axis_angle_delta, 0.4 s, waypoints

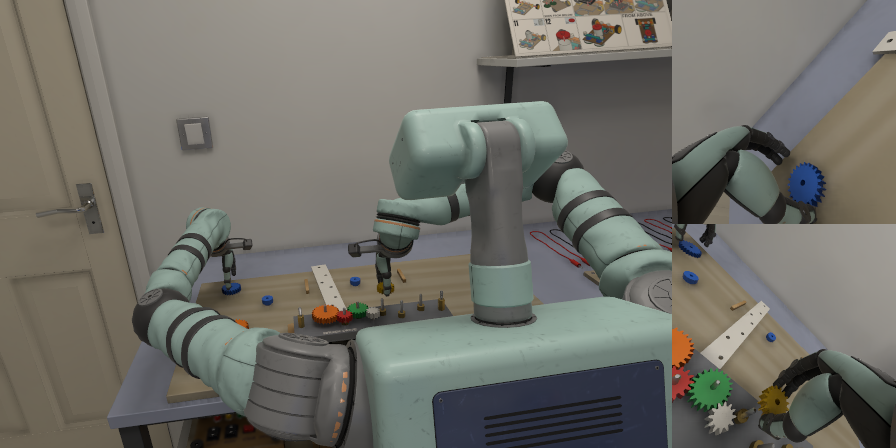R 491 43 937, 0 0 -100, 99 -12 0, 28, tips 13 18 105, 21 58 105, 6 58 105. L 729 381 873, 0 0 -100, -100 -1 0, 57, tips 12 -4 104, 20 -74 106, 5 -74 105. Base. Camera -299 228 1382, 93 -11 -36, -14 -99 -6

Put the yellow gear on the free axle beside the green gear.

right position: -0.3 0.3 -0.1; rotation: -0.84 0.54 -0.02 0.1; gripper: 1.3; thumb: 0.1 1.0 -0.2; index: -0.1 -0.5 -0.1; middle: 0.0 -0.5 -0.1
left position: -0.1 0.0 0.1; rotation: -0.21 -0.96 0.17 0.1; gripper: 5.8; thumb: 0.0 0.0 0.0; index: 0.0 0.0 0.0; middle: 0.0 0.0 0.0
base: 0.0 0.0 0.0
